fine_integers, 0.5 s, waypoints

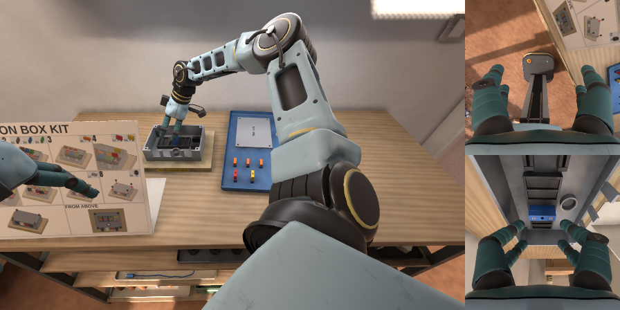R 576 -448 93, 37 24 -90, -53 85 1, 52, tips 18 -34 132, 19 34 131, -19 34 131, -19 -34 131. L 409 -53 266, 0 0 -100, 0 -100 0, 112, tips 19 66 131, 19 -66 131, -19 -66 131, -19 66 131. Base. Head -59 45. Camera 96 -72 543, 36 -60 -71, -86 -51 0
57601,-44776,9283,-7499,25985,1797,5227,1808,-3443,13154,1857,3404,13141,-1857,3384,13096,-1857,-3392,13095,40889,-5298,26572,-31398,-3,40,11170,1856,6611,13104,1857,-6606,13105,-1857,-6606,13105,-1857,6614,13101,0,0,0,-10308,7864

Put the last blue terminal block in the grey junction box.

47473,-46429,11124,-15881,23900,685,5307,1809,-3502,13154,1857,3472,13143,-1857,3501,13097,-1857,-3507,13095,40866,-5299,26571,-31397,-6,29,11170,1856,6611,13104,1857,-6606,13105,-1857,-6606,13105,-1857,6614,13101,-16,2,3,-10306,7864
